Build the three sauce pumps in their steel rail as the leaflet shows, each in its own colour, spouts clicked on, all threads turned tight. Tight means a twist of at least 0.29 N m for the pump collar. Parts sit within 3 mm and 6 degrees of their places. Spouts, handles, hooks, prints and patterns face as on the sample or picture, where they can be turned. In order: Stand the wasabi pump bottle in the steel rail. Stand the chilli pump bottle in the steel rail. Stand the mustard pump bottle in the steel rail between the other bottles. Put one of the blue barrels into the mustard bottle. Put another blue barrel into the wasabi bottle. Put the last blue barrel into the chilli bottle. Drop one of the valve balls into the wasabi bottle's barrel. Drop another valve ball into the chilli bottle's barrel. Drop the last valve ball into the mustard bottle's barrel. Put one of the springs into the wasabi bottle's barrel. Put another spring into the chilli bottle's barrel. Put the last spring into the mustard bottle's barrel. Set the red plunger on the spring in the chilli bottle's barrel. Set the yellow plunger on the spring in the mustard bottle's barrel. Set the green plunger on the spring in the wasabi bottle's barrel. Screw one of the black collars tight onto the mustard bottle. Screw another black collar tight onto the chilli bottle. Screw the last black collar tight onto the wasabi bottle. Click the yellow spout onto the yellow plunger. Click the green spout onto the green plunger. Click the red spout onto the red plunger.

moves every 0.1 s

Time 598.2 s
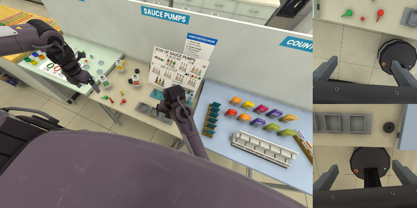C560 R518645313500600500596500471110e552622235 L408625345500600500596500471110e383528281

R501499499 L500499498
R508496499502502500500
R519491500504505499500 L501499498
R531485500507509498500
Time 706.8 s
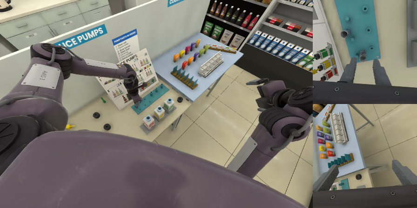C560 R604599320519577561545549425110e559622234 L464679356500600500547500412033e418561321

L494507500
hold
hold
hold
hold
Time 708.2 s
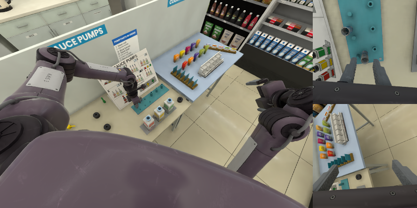C560 R604600320519577561545549425110e559623234 L462686356500600500552500415033e419564321

L500512499
L500507499501500500500
hold
hold
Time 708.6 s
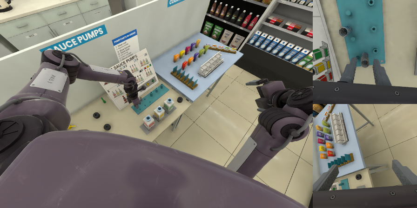C560 R604600320519577561545549425110e559622234 L461689356500600500552500415033e421566321

L500499499500500500481
hold
hold
hold
hold
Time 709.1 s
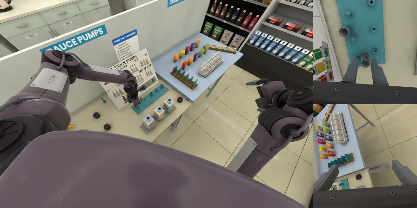C560 R604600320519577561545549425110e559622234 L461689356500600500552500415019e421566321

hold
hold
hold
L501488499500500500496
L501475498500501500500
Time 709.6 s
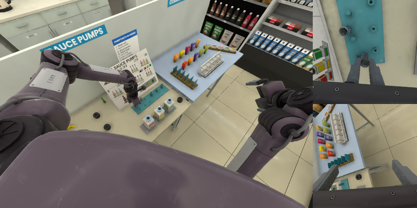C560 R604600320519577561545549425110e559622234 L462687356500600500552500414017e420565321

L502464495500505500500
L505457491500509500500
L512456483500511501500e491475499
L518460475500512501500e496479500
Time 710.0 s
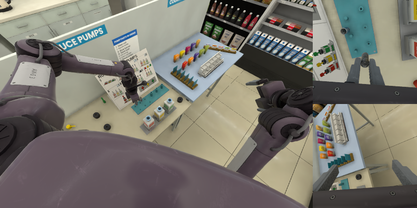C560 R604600320519577561545549425110e559623234 L464672353500600501544500410017e414555320

L522466469500513500500e500484501
L525472465499513500500
L526478462499513500500
L528480462500512500500
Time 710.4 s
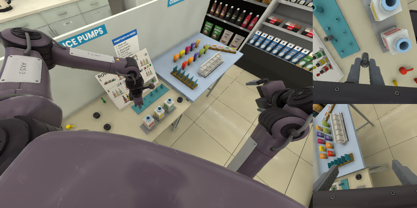C560 R604600320519577561545549425110e559622234 L475656338500600500522500403017e414549321

L528484461500512500500
L526488464500511500500
L520495472499509500500
L513501481499506500500
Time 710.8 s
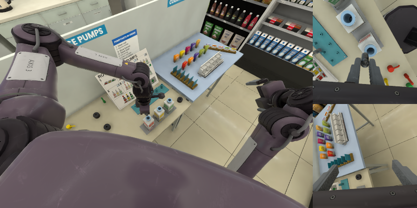C560 R604600320519577561545549425110e559622234 L486651323500600500506500400017e421549324

L506503490500503500500
Le505498502
hold
L500499499
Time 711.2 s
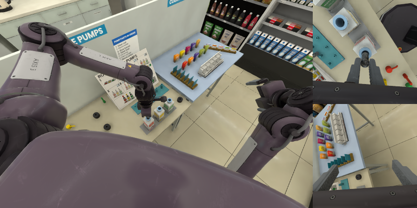C560 R604600320519577561545549425110e559622234 L488652321500600500503500400017e423548325

hold
L499503499
L499507499
L499512499
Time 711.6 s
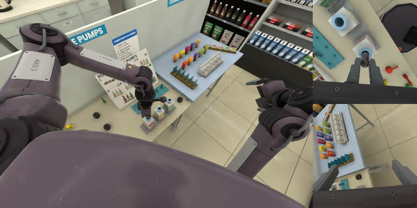C560 R604599320519577561545549425110e559622234 L488654321500600500503500400017e423549325

L499515500
L500516500
L500516499
L500514499
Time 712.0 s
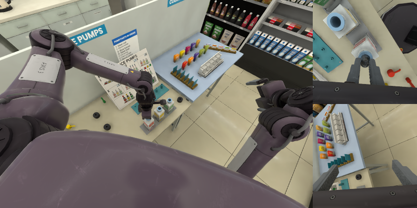C560 R604599320519577561545549425110e559622234 L488660321500600500504500400017e425553325

L500512499
L500506499
L499501498
hold
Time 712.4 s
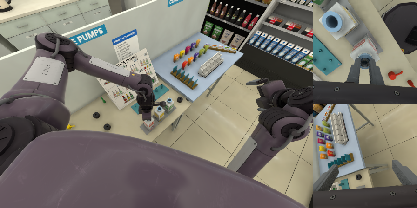C560 R604599320519577561545549425110e559622234 L488664321500600500503500400017e425555325

hold
L500499499500500500516
hold
hold
hold
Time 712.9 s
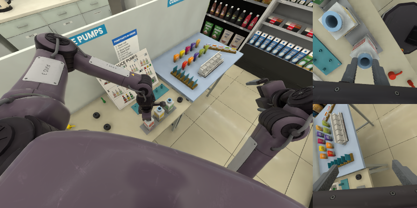C560 R604599320519577561545549425110e559622234 L488664321500600500503500400033e425555325

hold
L500499499
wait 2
L499489501500498500500
L497480507500495500500
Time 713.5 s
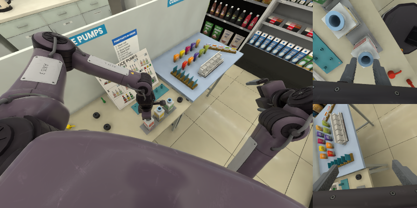C560 R604599320519577561545549425110e559622234 L487661322500600500506500400033e424554325

L492484522500491500500e491487498
L486494536500488500500
L484505544500487500500
L484514546500486500500
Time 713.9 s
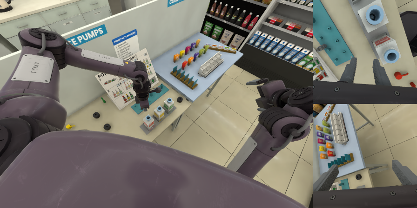C560 R604599320519577562545549425110e559622235 L482659336500600500521500402033e420551324

L484519544500486500500
L484521543501486500500
L484522543501485500500
L485522542501485500500e518513505
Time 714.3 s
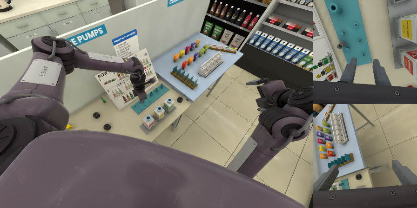C560 R604599320519577561545549425110e559622234 L474670358500600500545500411033e422557324

L486522540501487500500
L487522536501488500500
L491521525500490500500
L494516514500493500500
